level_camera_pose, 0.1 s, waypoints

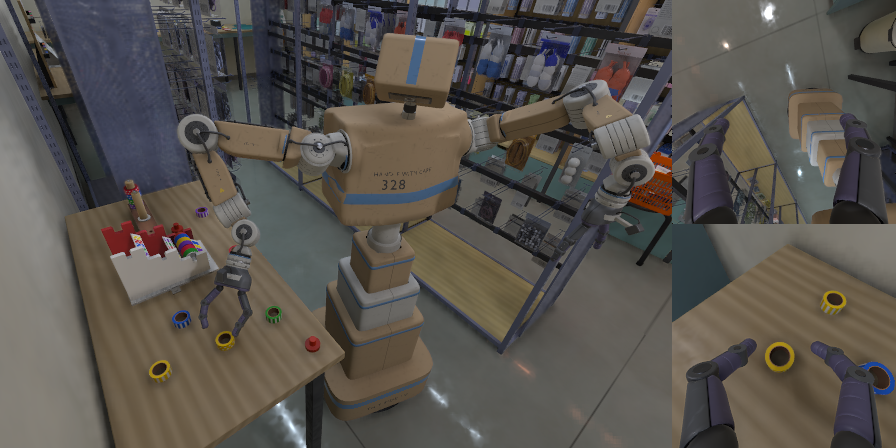R -249 709 510, -19 67 -72, -97 0 25, 64, tips 0 -41 146, 0 40 146. L 637 538 643, 0 100 0, -94 0 -35, 126, tips 0 75 146, 0 -74 147. Base. Camera 772, 3 60 80, 100 -5 0
R438677377481567428403500525064t500500500i500500500 L659634411500600500406500465126t500500500i500500500 B500500500

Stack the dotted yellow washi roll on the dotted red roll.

R439679377482567428403500525064t500499500
